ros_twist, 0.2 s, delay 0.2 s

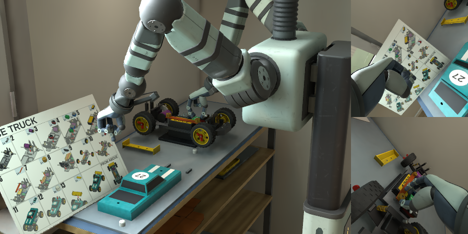R 433 -234 124, 0 0 -100, 100 -1 0, 24, tips 12 21 104, 20 57 105, 5 58 105, -9 34 55. L 446 258 212, 0 0 -100, -98 18 0, 0, tips 18 -37 68, 14 -40 105, 5 -36 62, -8 -34 56. Base. Camera -379 1350 772, 47 -81 -35, -87 -49 -1

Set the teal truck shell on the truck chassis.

right_twist: {linear: {x: 0.003, y: -0.002, z: 0.011}, angular: {x: 0.00, y: 0.00, z: 0.00}}
right_gripper: {position: 0.024}
right_thumb: {thumb_x: 0.000, thumb_y: 0.000, thumb_z: 0.000}
right_index: {index_x: 0.000, index_y: 0.000, index_z: 0.000}
right_middle: {middle_x: 0.000, middle_y: 0.000, middle_z: 0.000}
right_ring: {ring_x: 0.000, ring_y: 0.000, ring_z: 0.000}
left_twist: {linear: {x: 0.000, y: 0.000, z: 0.000}, angular: {x: 0.00, y: 0.00, z: 0.00}}
left_gripper: {position: 0.000}
left_thumb: {thumb_x: 0.000, thumb_y: 0.000, thumb_z: 0.000}
left_index: {index_x: 0.000, index_y: 0.000, index_z: 0.000}
left_middle: {middle_x: 0.000, middle_y: 0.000, middle_z: 0.000}
left_ring: {ring_x: 0.000, ring_y: 0.000, ring_z: 0.000}
cmd_vel: {linear: {x: 0.000, y: 0.000}, angular: {z: 0.00}}
